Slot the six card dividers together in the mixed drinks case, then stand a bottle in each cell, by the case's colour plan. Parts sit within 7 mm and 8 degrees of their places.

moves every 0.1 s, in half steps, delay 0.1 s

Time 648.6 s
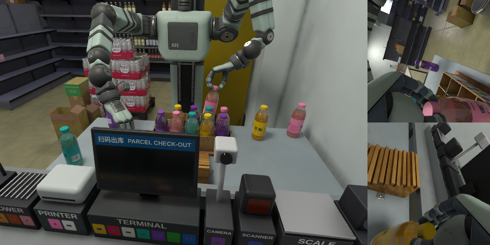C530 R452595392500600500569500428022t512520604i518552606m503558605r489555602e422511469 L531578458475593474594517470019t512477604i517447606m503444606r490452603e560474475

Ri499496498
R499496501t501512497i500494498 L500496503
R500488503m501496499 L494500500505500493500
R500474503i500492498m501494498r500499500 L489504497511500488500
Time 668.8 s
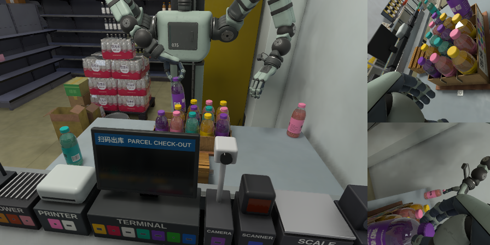C530 R489570462519595474596488526018t513525604i518554605m503557606r490550602e417475492 L577581452500600500571500571035t513485604i518437605m503436605r489436603e579473484

L554500500499462499500
L555500499499460499500
L555500499500460500500
L554500497500460500500
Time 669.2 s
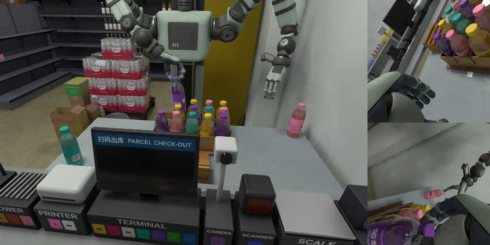C530 R489570462519595474596488526018t513525604i518554605m503557606r490550602e417475492 L588582451500600500551500586035t513485604i518437605m503436605r489436603e582473486

L552498499499462499500
L554498500499462499500
Rt499516495 L554500500500462500500
L552500499500462500500
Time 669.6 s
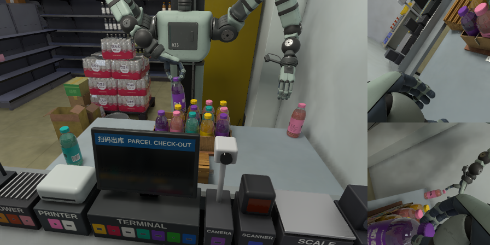C530 R489570462519595474596488526018t513525604i518554605m503557606r490550602e417475492 L601582450500600500521500598035t513485604i518437605m503436605r489436603e586474488

L555500499501460499500
L555500499501460499500
L552500499499462499500
L551500500499462499500
